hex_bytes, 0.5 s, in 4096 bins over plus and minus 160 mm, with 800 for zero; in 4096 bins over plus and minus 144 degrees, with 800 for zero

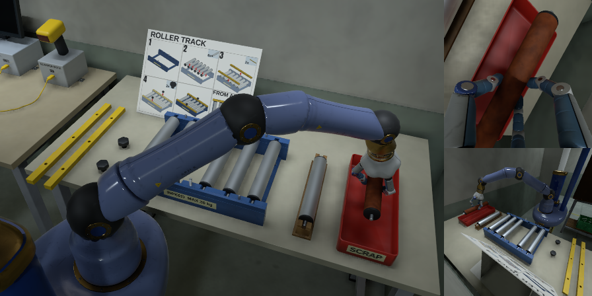R 437 729 725, 33 91 25, 92 -24 -33, 39, tips 0 -36 147, 20 13 145, -19 12 144. Base. Camera 841, 1 65 76, 100 -2 0

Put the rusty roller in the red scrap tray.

7A186A9127FB800801D58800800800800800800800800800800800800
